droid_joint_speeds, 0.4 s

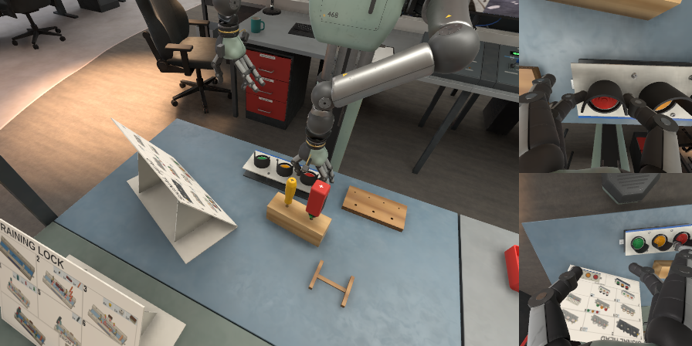R joints 128 53 -123 123 -77 18 67, 443 -279 317, 0 1 -100, 2 100 1, 70, tips 0 -45 145, 23 100 131, 0 43 147, -23 101 131. L joints 88 11 -118 87 -62 0 -106, 502 45 75, -1 1 -100, -5 -100 -1, 50, tips 0 34 143, 23 -78 145, 0 -34 145, -23 -78 145. Torso joints 831. Base. Camera 1148 154 759, -62 -28 -73, -44 90 2

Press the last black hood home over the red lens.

[0.00, 0.02, 0.00, 0.04, 0.01, -0.02, 0.02, 0.45, 0.000, 0.000, 0.000, 0.000, 0.000, 0.000, 0.000, 0.000, 0.000, 0.000, 0.000, 0.000, 0.07, 0.02, -0.01, 0.09, 0.00, 0.02, 0.06, 0.72, 0.000, 0.000, 0.000, 0.000, 0.000, 0.000, 0.000, 0.000, 0.000, 0.000, 0.000, 0.000, 0.008, 0.000, 0.000, 0.000]
